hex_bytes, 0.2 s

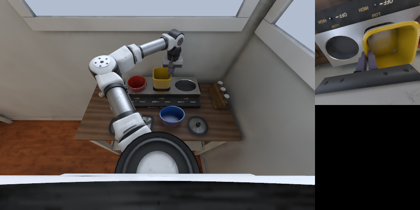R 87 481 549, 0 100 0, -100 0 1, 7. Base. Head 0 57. Camera 1456, 0 84 54, 100 0 0

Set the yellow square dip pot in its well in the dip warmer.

7FB804864800800800FEE800800800800800
